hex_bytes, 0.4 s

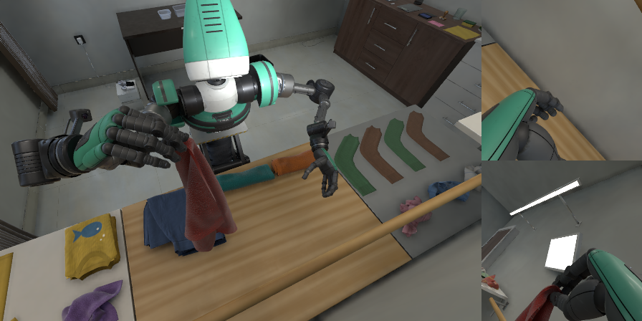R -97 263 232, 93 37 2, 37 -93 1, 1, tips 18 40 124, 23 57 128, 4 54 127, -12 47 121, -28 49 110. L 265 660 400, -60 19 -78, -79 -30 53, 80, tips 15 0 124, 21 -94 125, 4 -94 125, -12 -95 122, -27 -93 108. Base. Camera 1738, 1 80 61, 100 -1 0

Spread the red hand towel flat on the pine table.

9678A19B87DB9C876DFFF8008008008008008008008008008008008008008008008C77CA70F7468538A52C9800800800800800800800800800800800800800800800800800800
